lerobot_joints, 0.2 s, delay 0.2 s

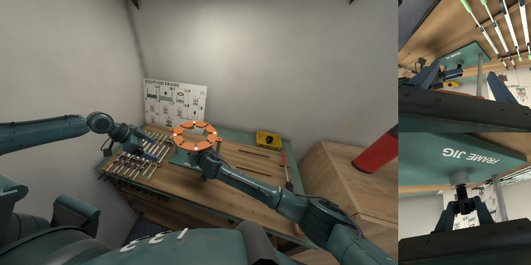R joints 52 1 -84 78 0 -43 62, 523 190 846, 69 55 -47, -63 78 0, 38. L joints 100 93 -114 120 99 -45 -30, 403 329 922, 38 -44 -81, 75 66 0, 96. Torso joints 390. Base. Head 19 40. Camera 110 28 1328, 72 25 -64, 33 -95 0
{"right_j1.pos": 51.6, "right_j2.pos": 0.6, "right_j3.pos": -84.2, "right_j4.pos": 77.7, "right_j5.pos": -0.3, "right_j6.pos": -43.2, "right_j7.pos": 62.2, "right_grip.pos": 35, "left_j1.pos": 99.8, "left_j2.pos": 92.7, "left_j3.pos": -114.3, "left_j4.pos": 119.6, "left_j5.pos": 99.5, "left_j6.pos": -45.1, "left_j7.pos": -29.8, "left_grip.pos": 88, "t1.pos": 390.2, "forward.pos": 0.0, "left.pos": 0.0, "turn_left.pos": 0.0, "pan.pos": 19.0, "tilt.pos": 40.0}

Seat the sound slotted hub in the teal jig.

{"right_j1.pos": 50.6, "right_j2.pos": 0.2, "right_j3.pos": -84.2, "right_j4.pos": 76.2, "right_j5.pos": -1.5, "right_j6.pos": -42.0, "right_j7.pos": 62.5, "right_grip.pos": 26, "left_j1.pos": 99.8, "left_j2.pos": 92.6, "left_j3.pos": -114.3, "left_j4.pos": 119.5, "left_j5.pos": 99.6, "left_j6.pos": -45.1, "left_j7.pos": -29.9, "left_grip.pos": 88, "t1.pos": 390.2, "forward.pos": -0.1, "left.pos": 0.1, "turn_left.pos": 0.0, "pan.pos": 19.0, "tilt.pos": 40.0}
